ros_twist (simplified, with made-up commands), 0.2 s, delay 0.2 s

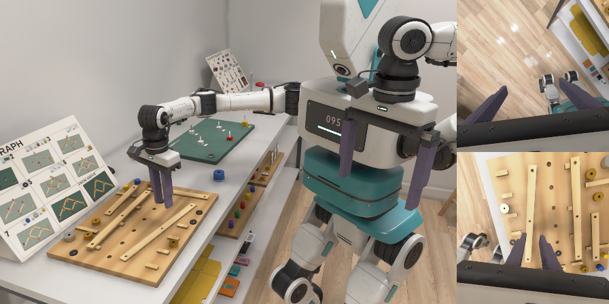R 556 -246 880, -2 0 -100, 30 -95 0, 32. L 349 268 1107, 0 0 -100, 0 -100 0, 128. Base. Camera 884 574 1442, -51 -75 -43, -82 57 -2

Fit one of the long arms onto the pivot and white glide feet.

right_twist: {linear: {x: 0.015, y: 0.015, z: -0.019}, angular: {x: -0.02, y: 0.01, z: 0.04}}
right_gripper: {position: 0.032}
left_twist: {linear: {x: 0.000, y: 0.000, z: 0.000}, angular: {x: 0.00, y: 0.00, z: 0.00}}
left_gripper: {position: 0.128}
cmd_vel: {linear: {x: 0.000, y: 0.000}, angular: {z: 0.00}}
